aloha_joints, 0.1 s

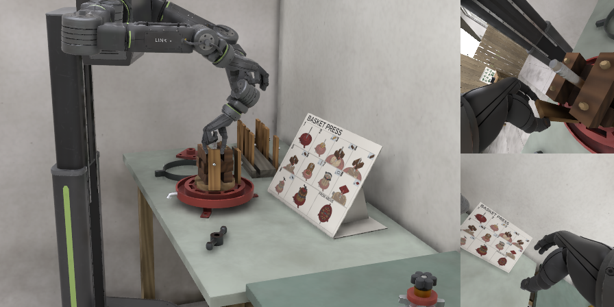R joints 84 90 -89 117 90 -33 4, 492 -330 450, 20 19 -96, 89 38 26, 59, tips 12 4 105, 20 75 105, 6 75 106, -9 34 55, -18 33 50. L joints 67 3 -105 70 114 -69 -120, 364 -86 200, 3 -21 -98, 99 12 0, 21, tips 13 -16 105, 13 -61 105, 5 -38 53, -9 -35 48, -18 -35 43. Torso joints 920. Base. Camera 625 -2110 847, -10 95 -31, 99 11 1
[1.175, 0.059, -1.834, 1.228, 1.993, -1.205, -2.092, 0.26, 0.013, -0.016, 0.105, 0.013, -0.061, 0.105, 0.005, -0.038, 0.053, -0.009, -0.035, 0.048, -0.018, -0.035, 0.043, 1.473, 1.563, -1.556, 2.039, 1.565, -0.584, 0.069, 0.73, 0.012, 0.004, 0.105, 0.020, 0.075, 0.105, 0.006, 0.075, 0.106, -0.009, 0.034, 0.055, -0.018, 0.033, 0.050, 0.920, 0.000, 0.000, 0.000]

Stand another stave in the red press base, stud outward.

[1.166, 0.049, -1.838, 1.202, 1.990, -1.212, -2.101, 0.08, 0.014, -0.029, 0.102, 0.014, -0.049, 0.102, 0.005, -0.037, 0.053, -0.009, -0.035, 0.047, -0.017, -0.034, 0.044, 1.473, 1.563, -1.556, 2.039, 1.565, -0.584, 0.069, 0.73, 0.012, 0.004, 0.105, 0.020, 0.075, 0.105, 0.006, 0.075, 0.106, -0.009, 0.034, 0.055, -0.018, 0.033, 0.049, 0.920, 0.000, 0.000, 0.000]
